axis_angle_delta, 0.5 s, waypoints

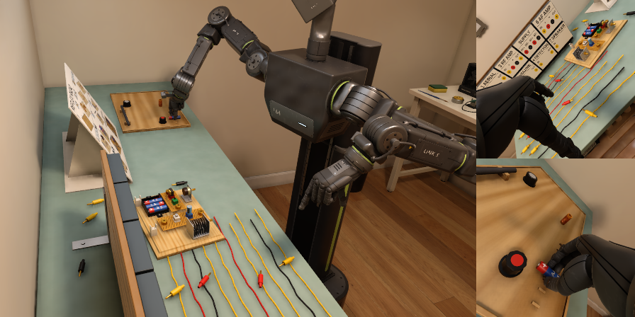R 231 -543 22, 0 0 -100, -28 -96 0, 12, tips 12 28 104, 20 53 105, 5 53 105, -8 34 55, -18 33 50. L 379 360 182, 0 0 -100, -91 42 0, 60, tips 13 11 103, 13 -88 104, 5 -36 62, -9 -33 56, -18 -33 51. Base. Camera 1000 785 679, -57 -67 -48, -78 62 8

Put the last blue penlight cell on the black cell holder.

right position: 0.0 0.0 0.0; rotation: 0.00 -0.06 1.00 0.5; gripper: 0.0; thumb: 0.2 1.2 -0.4; index: -0.1 -0.5 -0.1; middle: 0.0 -0.5 -0.1; ring: 0.0 0.0 -0.3; little: 0.0 0.0 -0.2
left position: 0.0 0.0 0.0; rotation: -1.00 0.05 -0.01 0.5; gripper: 6.0; thumb: 0.1 -0.1 0.0; index: 0.0 -0.1 0.0; middle: 0.0 0.0 0.1; ring: 0.0 0.0 0.0; little: 0.0 0.0 0.0
base: 0.0 0.0 0.0
